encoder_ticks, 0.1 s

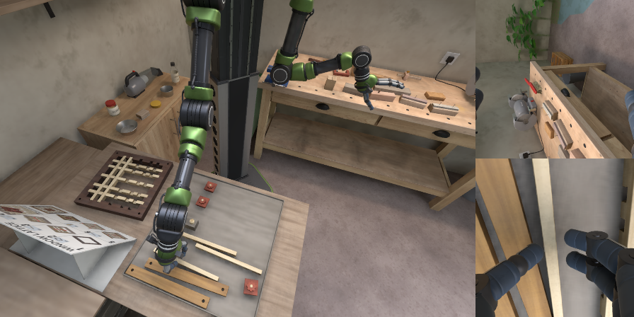R joints 38 27 50 -11 -44 -161, 525 -575 54, -8 10 -99, -62 77 12, 19, tips 0 -19 146, 12 17 147, -12 17 147. L joints 43 -14 132 0 -92 0, 402 520 317, 66 62 -42, -31 -28 -91, 126, tips 0 75 145, 12 -74 147, -12 -74 147. Torso joints 830. Base. Camera 835 -545 882, -56 35 -75, 49 87 4
2475,2350,2613,1927,1543,219,19,0,-19,146,12,17,147,-12,17,147,2538,1885,3549,2047,1000,2049,126,0,75,145,12,-74,147,-12,-74,147,830,0,0,2048

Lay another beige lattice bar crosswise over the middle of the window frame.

2476,2354,2599,1925,1553,222,20,0,-19,146,12,17,147,-12,18,147,2538,1885,3549,2047,1000,2049,126,0,75,145,12,-74,147,-12,-74,147,830,0,0,2048
